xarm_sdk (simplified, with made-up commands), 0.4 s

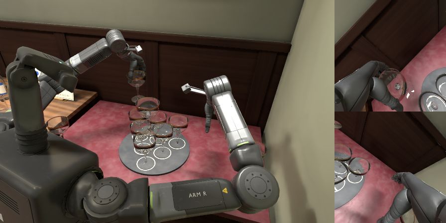R 566 -291 247, 0 1 -100, 98 18 0, 96, tips 15 -19 119, 21 113 120, 4 113 121, -12 113 118, -28 109 99. L 669 129 307, 1 0 -100, -100 1 -1, 93, tips 15 13 123, 21 -95 125, 4 -96 125, -13 -92 121, -28 -88 109. Base. Camera -135 -477 742, 74 40 -54, 48 -88 1
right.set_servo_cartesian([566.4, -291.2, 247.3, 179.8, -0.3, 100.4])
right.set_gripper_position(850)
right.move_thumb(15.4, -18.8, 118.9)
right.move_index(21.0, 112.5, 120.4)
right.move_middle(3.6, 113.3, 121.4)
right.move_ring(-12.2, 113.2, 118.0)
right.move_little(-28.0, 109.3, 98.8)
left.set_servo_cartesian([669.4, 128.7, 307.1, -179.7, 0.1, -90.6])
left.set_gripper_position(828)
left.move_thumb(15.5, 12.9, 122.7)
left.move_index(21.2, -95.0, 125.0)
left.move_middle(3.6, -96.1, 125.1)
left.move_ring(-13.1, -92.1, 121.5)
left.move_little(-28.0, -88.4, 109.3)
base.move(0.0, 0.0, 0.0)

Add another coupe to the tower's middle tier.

right.set_servo_cartesian([597.5, -388.4, 208.5, 179.7, -0.1, 100.3])
right.move_thumb(15.8, -18.7, 118.7)
right.move_index(21.2, 112.9, 119.7)
right.move_middle(3.6, 113.3, 121.3)
right.move_ring(-12.2, 113.3, 117.9)
right.move_little(-28.3, 110.8, 98.4)
left.set_servo_cartesian([601.2, 53.0, 317.3, -179.8, 0.1, -96.0])
left.set_gripper_position(696)
left.move_thumb(15.3, -3.6, 127.0)
left.move_index(20.5, -85.9, 126.0)
left.move_middle(4.2, -90.7, 125.1)
left.move_ring(-12.8, -90.4, 121.6)
left.move_little(-28.0, -88.3, 109.3)
